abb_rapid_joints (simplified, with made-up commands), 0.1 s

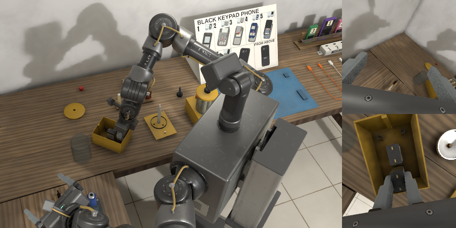R joints 108 -2 -115 111 -62 -5 10, 463 -2 72, 22 4 -97, 19 -98 0, 21. L joints 81 125 -37 143 -47 13 -41, 335 471 413, 90 -16 -40, -8 -97 21, 110. Torso joints 673. Base. Camera -173 770 1405, 31 -56 -77, -84 -55 7
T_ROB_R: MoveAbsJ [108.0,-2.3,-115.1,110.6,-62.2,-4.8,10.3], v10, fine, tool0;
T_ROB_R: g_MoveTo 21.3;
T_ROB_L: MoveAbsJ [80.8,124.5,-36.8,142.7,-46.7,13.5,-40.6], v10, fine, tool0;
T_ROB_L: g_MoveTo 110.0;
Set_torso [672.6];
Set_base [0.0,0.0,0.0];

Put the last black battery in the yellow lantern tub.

T_ROB_R: MoveAbsJ [107.1,-2.5,-115.6,110.2,-62.0,-5.6,10.1], v50, fine, tool0;
T_ROB_R: g_MoveTo 15.3;
Set_base [0.1,0.0,0.0];
